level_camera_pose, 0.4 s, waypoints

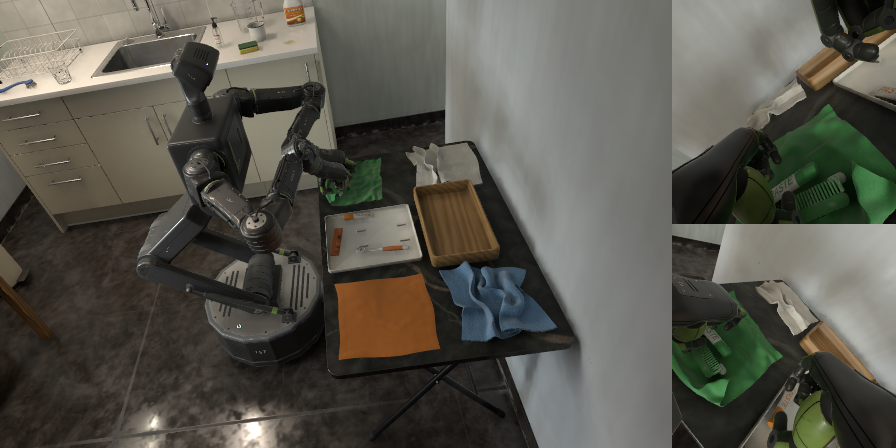R -133 931 1200, 0 100 0, 94 0 33, 15, tips 17 26 107, 17 68 108, 7 43 74, -10 40 66, -21 39 60. L -116 999 1359, 28 96 1, -96 28 -7, 22, tips 17 -21 107, 17 -72 107, 6 -44 74, -10 -40 66, -21 -39 60. Base. Camera 1029, -10 66 74, 99 15 0
R467733550500600500594500533015t500500500i500500500m500500500r500500500l500500500 L471750590528596501404528493022t500500500i500500500m500500500r500500500l500500500 B500500500

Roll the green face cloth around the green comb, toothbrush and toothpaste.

Rt500501500 L470743591527596500404527493022i500500501m500500499
